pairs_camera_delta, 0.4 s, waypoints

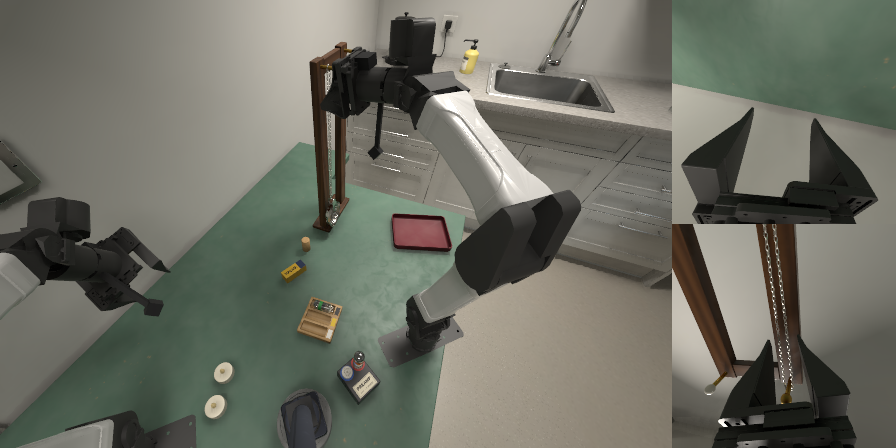R -12 -259 574, -80 -32 50, -57 67 -48, 34. L -394 128 572, -6 25 97, -65 73 -23, 75. Camera 1445, 0 -68 -73

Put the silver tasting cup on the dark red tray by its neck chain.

R: position x=+0 y=-1 z=+0 rotation rx=+0.1 ry=-0.2 rz=+0.2 grip=-34
